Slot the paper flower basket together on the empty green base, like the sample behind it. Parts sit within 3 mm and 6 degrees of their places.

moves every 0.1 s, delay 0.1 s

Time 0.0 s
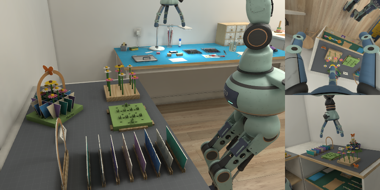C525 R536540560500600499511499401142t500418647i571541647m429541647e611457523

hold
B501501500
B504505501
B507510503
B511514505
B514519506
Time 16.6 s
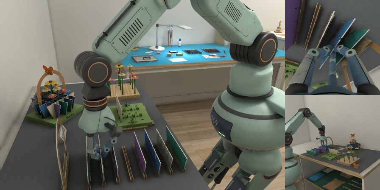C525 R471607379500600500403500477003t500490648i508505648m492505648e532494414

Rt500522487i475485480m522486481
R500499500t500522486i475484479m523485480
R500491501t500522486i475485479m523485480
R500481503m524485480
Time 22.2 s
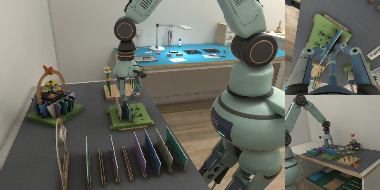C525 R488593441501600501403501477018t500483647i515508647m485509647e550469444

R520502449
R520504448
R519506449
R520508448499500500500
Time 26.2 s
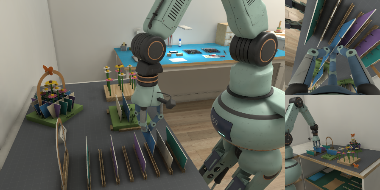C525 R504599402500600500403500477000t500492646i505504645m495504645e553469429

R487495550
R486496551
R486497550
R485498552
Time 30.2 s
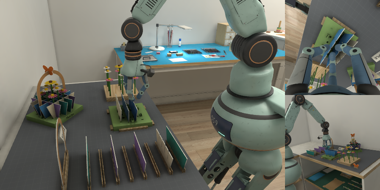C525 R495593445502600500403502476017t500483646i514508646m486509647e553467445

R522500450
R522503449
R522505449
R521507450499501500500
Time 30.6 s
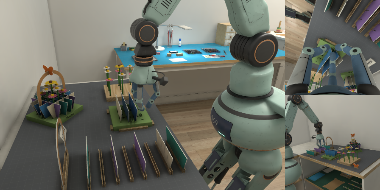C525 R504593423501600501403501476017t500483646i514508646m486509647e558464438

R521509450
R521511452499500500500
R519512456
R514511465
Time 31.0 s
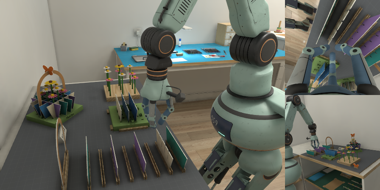C525 R513597401500600501403501477017t500483646i514508646m486509647e559466429

R510511477499500500500
R505508488
R502504496
hold
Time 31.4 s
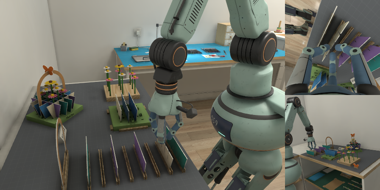C525 R517601390500600500403500477017t500483646i514508646m486509647e557469423

hold
hold
hold
R500506500
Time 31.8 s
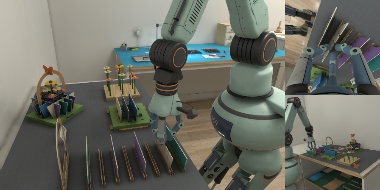C525 R517601390500600500403500477017t500483646i514508646m486509647e557469423

R500512500
R499513500
R500511500
R500507501
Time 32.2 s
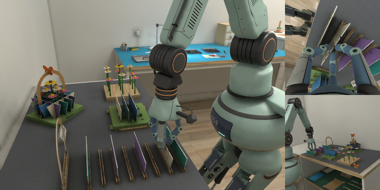C525 R517605390500600500403500477017t500483646i514508646m486509647e555471421

hold
R500500500
hold
Rt500504500i496498500m504497500
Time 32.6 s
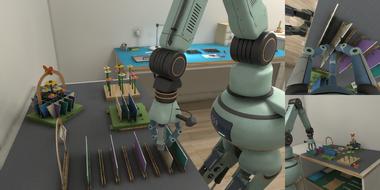C525 R517607390500600500403500477017t500483646i514508646m486509647e554472420

hold
Rt500504500i496498500m505497500
Rt500504500i496498500m505497500
Rt500504500i496498500m505497500
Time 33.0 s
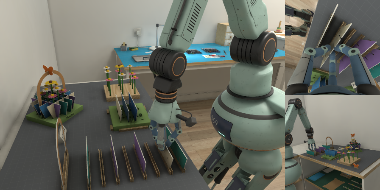C525 R517607390500600500403500477009t500487646i511507646m489506647e554472420

Rt500504500i496498500m505497499
Rt500499500i496497500m505497499
Rt500501499i499499499m502498498
Rt500509495i490494493m511493492
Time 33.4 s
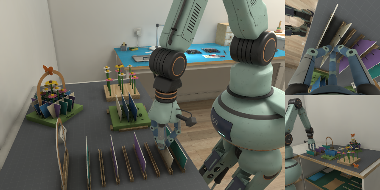C525 R517607390500600500403500477003t500489647i508505647m493505648e554472420

Rt500518491i481489486m520488485
R500499500t500522487i476486480m526485479
R500491501
R498484505
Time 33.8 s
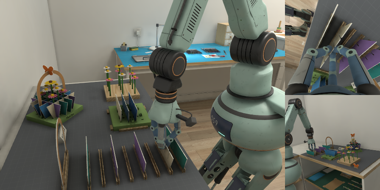C525 R517607390500600500403500477000t500491646i506504645m495504646e554471421

R495484517
R491486530
R486488540
R485491547
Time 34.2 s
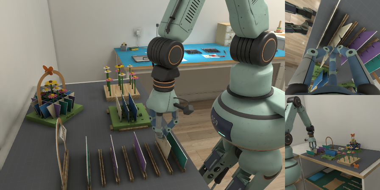C525 R515600397500600500403500477000t500491646i506504645m495504646e557467427

R484493550
R484494551
R484496550
R484497550
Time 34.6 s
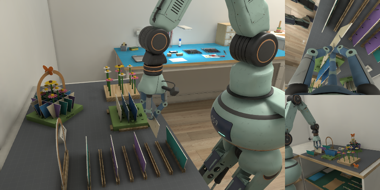C525 R509597419500600499403500477000t500491646i506504645m495504646e558465436

R484498550
R484499550
R485500546
R487502540
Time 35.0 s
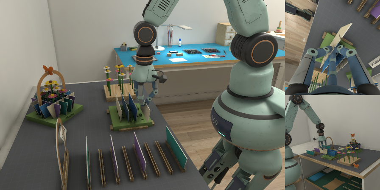C525 R502596441500600499403500477000t500491646i506504645m495504646e556465444

R491505528
R494506517
R497504508
R500501502501500500500
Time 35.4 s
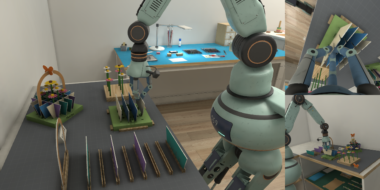C525 R498597454500600499403500477000t500491646i506504645m495504646e552467449

hold
hold
hold
hold
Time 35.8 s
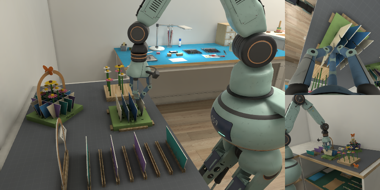C525 R498598454500600500403500477000t500491646i506504645m495504646e552467449

hold
R499504500500500499500
R499507500501500499500
R499507500501500499500
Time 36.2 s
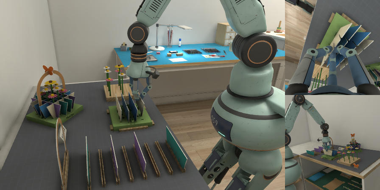C525 R498598454501600500403501477000t500491646i506504645m495504646e551467449

R500507500
R500507501
R500507500
R500504500
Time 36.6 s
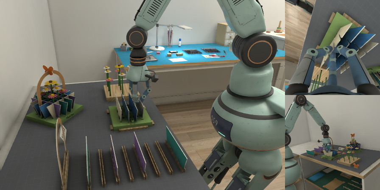C525 R498602454502600501403502477000t500491646i506504645m495504646e549469449

hold
hold
Rt500515491i482489487m519488486
Rt500505497i494496496m507496496
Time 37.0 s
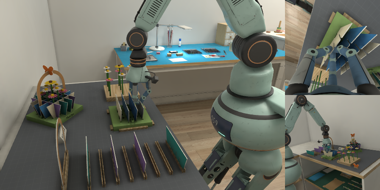C525 R498602454502600501403502477000t500492646i506504645m495504646e548469449

Rt500499500i501500500m499500500
Rt500497500i503502500m497502500
Rt500496500i504502500m496502500
Rt500493500i506503500m493504500
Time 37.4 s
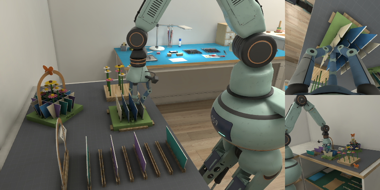C525 R498602454502600501403502477003t500489646i508505646m494505646e548469449

Ri505503501m493503500
Rt500497500i504502501
R500498500
R500490500m499500501
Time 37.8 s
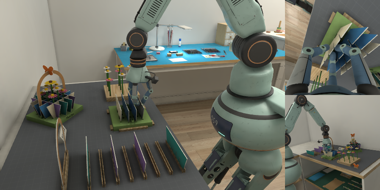C525 R498603454502600501403502477016t500483646i513508646m487508646e548469449

R500481499
R498477495499500500500i501500500
R496479489497500499500
R491487476495500499500
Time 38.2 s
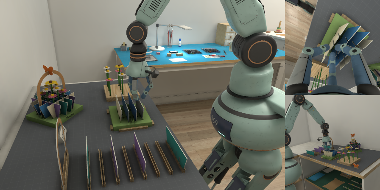C525 R498596454501600500403501477017t500483646i514508646m486508647e553466448

R486495463494500499500
R483500453492500498500
R482503449491500498500
R482505449490500498500
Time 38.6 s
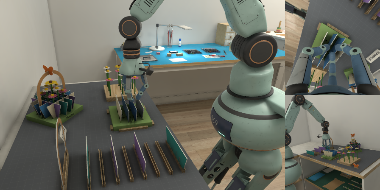C525 R492592439504600491403501477017t500483646i514508646m486508647e551468445

R482507449490500498500
R481509449490500499500
R482510450490500499500
R484511454491500498500
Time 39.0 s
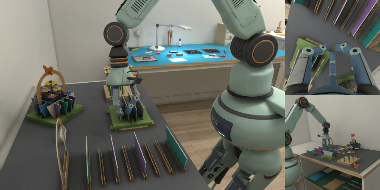C525 R484595416506597478403501477017t500483646i514508646m486508647e543474439

R486512460492500499500
R489512471494500500500
R493510483
R497506493
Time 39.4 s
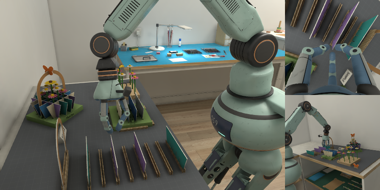C525 R477600399508594468403500477017t500483646i514508646m486508647e535482433

hold
hold
hold
R500500500
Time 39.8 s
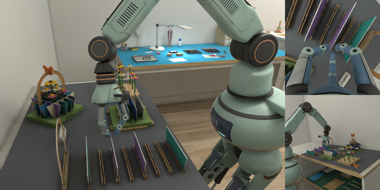C525 R477601397508594467403500477017t500483646i514508646m486508647e534483433

hold
hold
R500506500
R500513500
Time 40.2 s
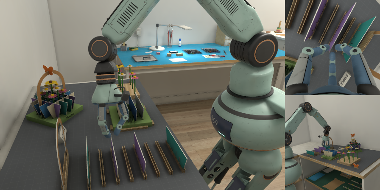C525 R477601397508594467403500477017t500483646i514508646m486508647e534483433

R499514499
R499512500
hold
R500502500
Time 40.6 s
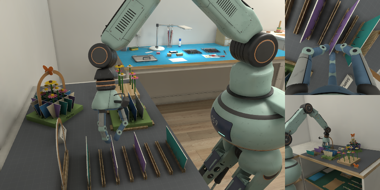C525 R476607397508594467403500477017t500483646i514508646m486508647e531486432

hold
R500500500
Rt500504500i496498500m505497499
hold
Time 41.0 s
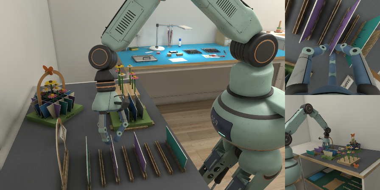C525 R476607397508594467403500477017t500483646i514508646m486508647e531487432

Rt500504501m505497500
Rt500504500i496498500m504498500
Rt500505500i496498500m504498500
Rt500505500i496498500m504497500
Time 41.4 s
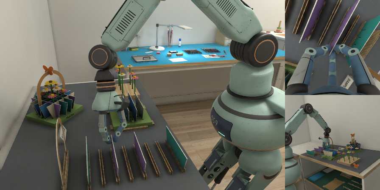C525 R476607397508594467403500477007t500488647i511506646m491505647e531487432

Rt500500499i496497500m500499500
Rt500499500i496497500
Rt500506497i495497497m506496496
Rt500516493i486492490m517490489
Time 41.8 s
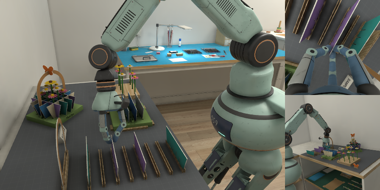C525 R476607397508594467403500477004t500488647i507504647m492505647e531486432

Rt500524487i477486481m526485480
Rt500524485i474484478m528483477
R500498500i475484477
R500491500500499500500i474484477
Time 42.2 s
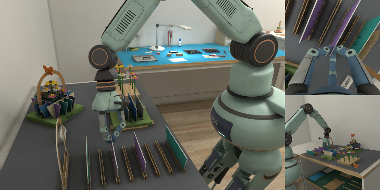C525 R476607397508594467403500477000t500492646i505504646m495504646e531487432

R500482501500496500500
R500479503500490499500
R499480505500485499500
R499482507500483500500
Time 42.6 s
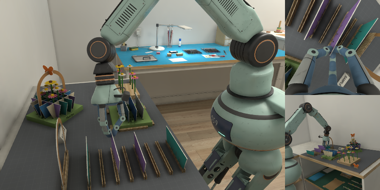C525 R477601397510594467405500470000t500492646i505504646m495504646e533484433

R499484509500482500500
R499486511500482500500
R499488513500483500500i475484478
R498488514500482500500
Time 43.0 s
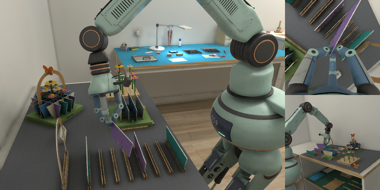C525 R476593401518594471416500446000t500492646i505504646m495504646e534483434

R499490515500482499500
R499491515501483499500
R499491516501482500500
R499492516500482500500
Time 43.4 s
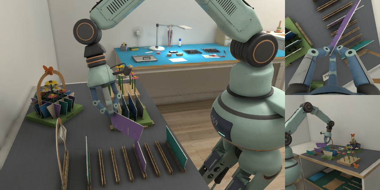C525 R476589408526594477434500425000t500492646i505504646m495504646e533484436

R499493517500483500500
R499495518500483500500
R498495517500482500500
R499495516501482500500
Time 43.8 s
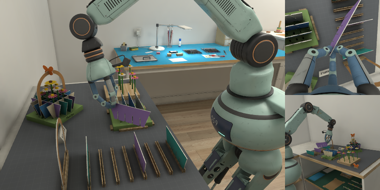C525 R476586416531594484456499410000t500492646i505504646m495504646e532484437

R499496517501482500500
R499497518500483500500
R499498518500482500500
R499498518501482500500
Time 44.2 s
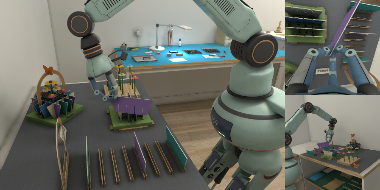C525 R476584424533594493482499402000t500492646i505504646m495504646e531485438

R499499518501482500500
R499500518500483500500
R500501518500483500500
R500504516501487500500
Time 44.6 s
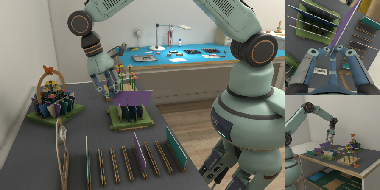C525 R476583432534594503509499400000t500492646i505504646m495504646e531485439

R499506512501492500500
R499504507
R500501503
hold
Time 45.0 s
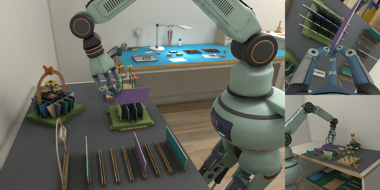C525 R475585438533594508523500403000t500492646i505504646m495504646e531485440

hold
hold
hold
hold
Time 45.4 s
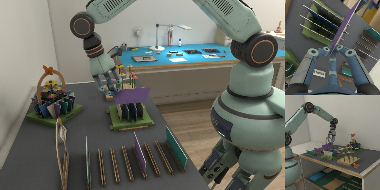C525 R476585438533594508523500403000t500492646i505504646m495504646e531485440

R499505499500499499500
R499509499
R499511499501499500500
R500512500
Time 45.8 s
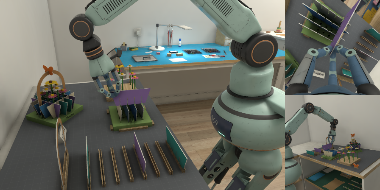C525 R475587437534594508524500403000t500492646i505504646m495504646e530486440

R500512500
R500511500
R500512500
R500512500
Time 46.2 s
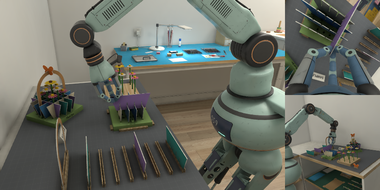C525 R475592437534594509524501403000t500492646i505504646m495504646e528488439

R500511500
R500511500
R500512500
R500512500
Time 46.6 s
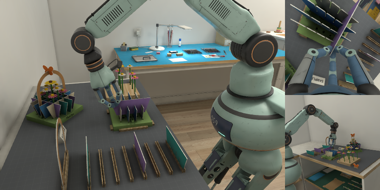C525 R475597437534594509524501403000t500492646i505504646m495504646e526491439

R500511500
R500509500
R501506500
hold
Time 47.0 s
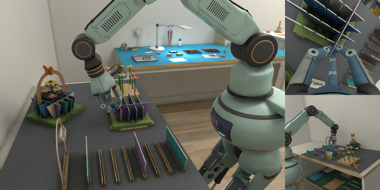C525 R475602437534594509524501403000t500492646i505504646m495504646e525493439

hold
hold
Rt500516490i481488485m520488485
Rt500505498i494496497m506496497
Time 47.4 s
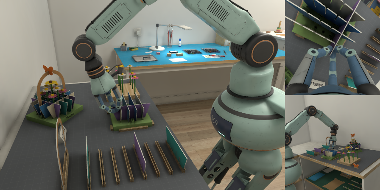C525 R475602437533594509524501403000t500492646i505504646m495504646e525493439

Rt500499500i501501500m499501500
Rt500497500i503502500m497502500
R500501500t500495499i505502499m495503499
Rt500492500i507503500m493503500
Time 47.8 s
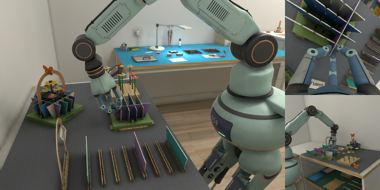C525 R475602437533594509524501403003t500490647i507506646m493506646e525493439

hold
Rt500497500i506502501
R499498500i506502502
R496489499t500501500m499500500
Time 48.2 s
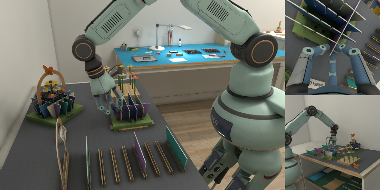C525 R475602437533594509524501403015t500482647i511507645m487508646e525493439

R494481498500501500500i505502501m499500500
R495477496500505500500i501500500
R496478493500510500500i499500500
R495485488500514501500i498499500
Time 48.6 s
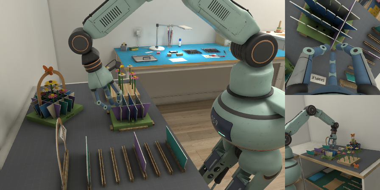C525 R473596436534594508521501402019t500483647i517509647m486509646e526491439

R495494485500517501500
R494499483500519501500
R493501483500519501500
R494501483501519501500
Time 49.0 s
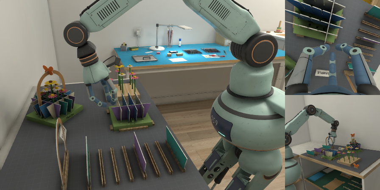C525 R471591430534594500496501400018t500483647i515508647m486509646e526491439

R494501482501519501500
R494502482500518501500
R494503483500518502500
R494503483500519502500
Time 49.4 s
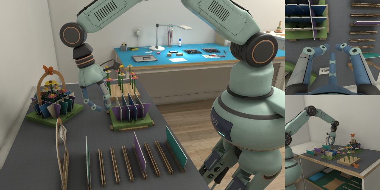C525 R468592422531595492468503405018t500483647i515508647m486509646e525493437

R495503483500519501500
R495503483500519501500
R494503483500519502500
R494503483500518502500
